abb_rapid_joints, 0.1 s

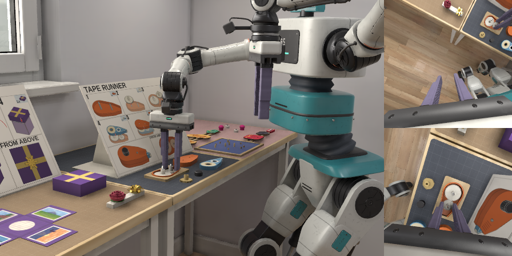R joints 79 19 -95 86 -100 81 13, 472 -57 24, 0 0 -100, 83 -56 0, 28. L joints -20 120 32 125 -61 81 -145, 340 299 247, 0 0 -100, -20 -98 0, 38. Torso joints 298. Base. Camera 800 1308 423, -27 -94 -19, -96 27 2
T_ROB_R: MoveAbsJ [78.8,19.1,-94.5,86.2,-100.4,81.2,12.6], vmax, fine, tool0;
T_ROB_R: g_MoveTo 27.9;
T_ROB_L: MoveAbsJ [-19.7,120.5,31.9,125.2,-61.4,80.9,-145.0], vmax, fine, tool0;
T_ROB_L: g_MoveTo 38.0;
Set_torso [298.1];
Set_base [0.0,0.0,0.0];

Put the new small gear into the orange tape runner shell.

T_ROB_R: MoveAbsJ [79.4,19.4,-94.2,86.8,-99.9,81.9,12.8], vmax, fine, tool0;
